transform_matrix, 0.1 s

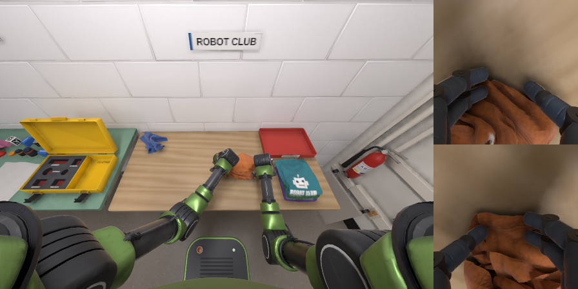R 528 -264 19, 1 7 -100, -65 76 5, 41, tips 0 -29 145, 12 28 147, -12 28 147. L 549 -26 19, 0 -5 -100, 70 71 -4, 40, tips 0 29 146, 12 -28 147, -12 -28 147. Base. Head 0 52. Camera 107 -1 856, 61 0 -79, 0 -100 0
right matrix: -0.757 -0.654 0.007 0.528 -0.652 0.755 0.070 -0.264 -0.051 0.048 -0.998 0.019; gripper: 0.041; thumb: 0.000 -0.029 0.145; index: 0.012 0.028 0.147; middle: -0.012 0.028 0.147
left matrix: -0.715 0.700 0.002 0.549 0.698 0.714 -0.054 -0.026 -0.039 -0.037 -0.999 0.019; gripper: 0.040; thumb: 0.000 0.029 0.146; index: 0.012 -0.028 0.147; middle: -0.012 -0.028 0.147
base: 0.000 0.000 0.000
head: 0.001 0.908

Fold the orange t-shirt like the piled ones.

right matrix: -0.757 -0.653 0.002 0.526 -0.652 0.755 0.074 -0.261 -0.050 0.055 -0.997 0.017; gripper: 0.031; thumb: 0.000 -0.025 0.145; index: 0.012 0.023 0.147; middle: -0.012 0.024 0.147
left matrix: -0.715 0.699 0.002 0.547 0.698 0.714 -0.048 -0.027 -0.035 -0.033 -0.999 0.016; gripper: 0.029; thumb: 0.000 0.023 0.146; index: 0.012 -0.024 0.147; middle: -0.012 -0.023 0.146
head: 0.001 0.909
